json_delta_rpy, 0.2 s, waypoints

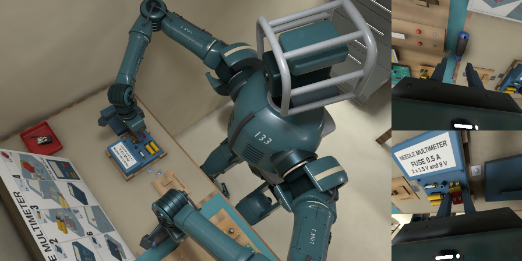R 389 -222 52, -13 16 -98, 25 -95 -19, 25. L 408 137 116, 0 0 -100, 22 -98 0, 45. Base. Camera 496 311 970, -29 -44 -85, -91 41 10

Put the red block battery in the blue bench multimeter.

{"right": {"position": {"x": -0.6, "y": -1.6, "z": -1.9}, "rotation": {"roll": 0.9, "pitch": -4.1, "yaw": -0.5}, "grip": 0.00}, "left": {"position": {"x": 0.0, "y": -0.8, "z": 0.1}}, "base": {"forward": -0.5, "left": 0.1, "turn_left": 0.0}}
